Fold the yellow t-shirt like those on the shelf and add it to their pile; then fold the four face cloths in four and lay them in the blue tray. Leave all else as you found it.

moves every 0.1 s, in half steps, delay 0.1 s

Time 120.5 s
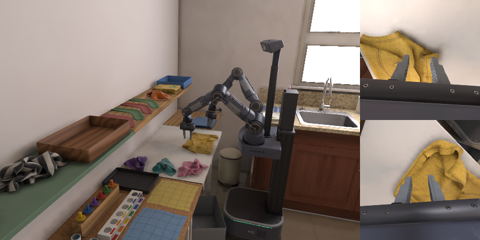C519 R564711810492600495554500416030e623596827 L517709731504599510407500536040e565605686

R457496490502464495500 L502510521497494503500
R455498491503462497500 L504514520496494502497
R450510491504462498500 L504520524494494502500
R446524490504464498500 L504528529494492502494
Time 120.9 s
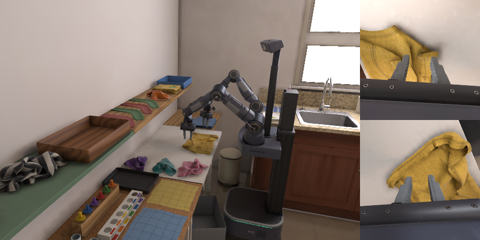C519 R554712808496600496574500433030e616603828 L517712736502600507405500532034e564606691

R443534488504464498500 L505534533494492502500
R443536488504464498500 L504536531494492501497
R443534488504464498500 L504534531494492501500
R443534488506464498500 L504536531494492502497
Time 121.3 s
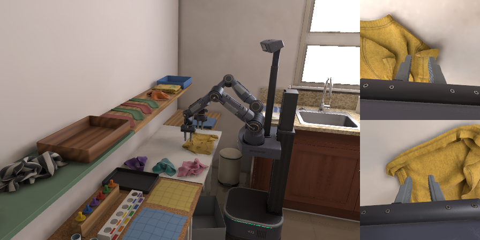C519 R543719806498600497587500451030e605613827 L517719742501600503404500526031e562610699

R441536488506464498500 L503536532494492502500
R445534489504466498500 L502532530494492502500
R466520493503478501500 L503520518496494502500
R490506496
